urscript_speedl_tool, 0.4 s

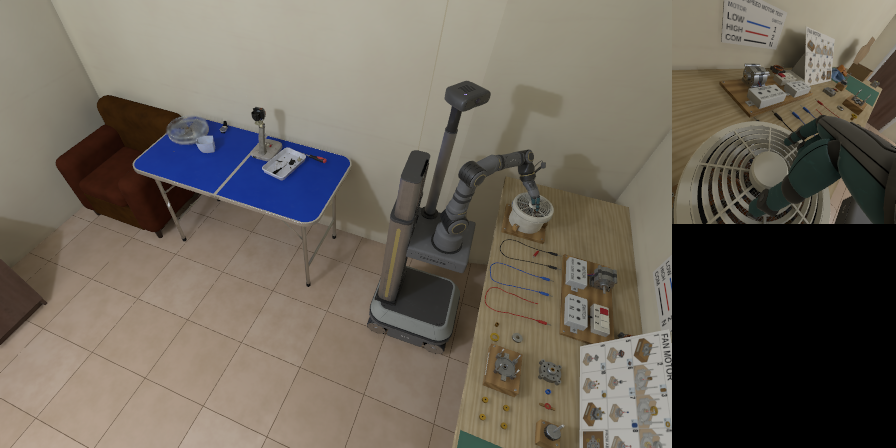R 904 1269 1246, 37 93 0, -3 2 -100, 51, tips 12 -4 105, 13 83 106, 6 36 59. Base. Camera 1421, 0 75 66, 100 0 0

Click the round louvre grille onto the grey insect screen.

speedl(in_tool([-0.078, 0.023, -0.154, 0.05, -0.10, 0.02]), a=5)
rq_move(80)
set_thumb([0.000, 0.000, 0.000])
set_index([0.000, 0.000, 0.000])
set_middle([-0.003, -0.001, 0.006])
set_base([0.000, 0.000, 0.000])
